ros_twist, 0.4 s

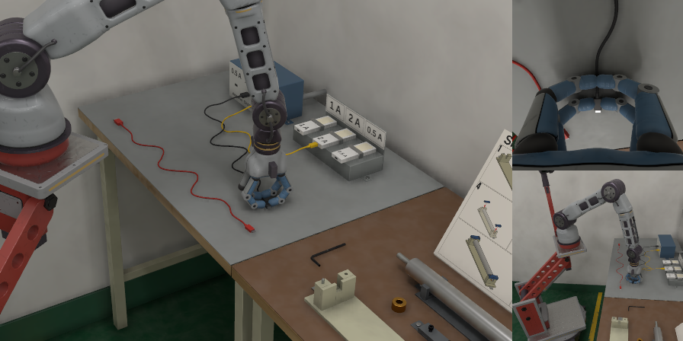R 564 -363 -2, 3 3 -100, 76 -64 0, 0, tips 18 -6 131, 18 6 131, -18 11 130, -18 -12 130. Base. Camera -879 -1163 1096, 74 42 -52, 51 -86 2

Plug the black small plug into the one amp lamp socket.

twist: {linear: {x: 0.000, y: 0.000, z: 0.060}, angular: {x: 0.00, y: 0.00, z: 0.00}}
gripper: {position: 0.000}
thumb: {thumb_x: 0.000, thumb_y: 0.000, thumb_z: 0.000}
index: {index_x: 0.000, index_y: 0.000, index_z: 0.000}
middle: {middle_x: 0.000, middle_y: 0.000, middle_z: 0.000}
ring: {ring_x: 0.000, ring_y: 0.000, ring_z: 0.000}
cmd_vel: {linear: {x: 0.000, y: 0.000}, angular: {z: 0.000}}
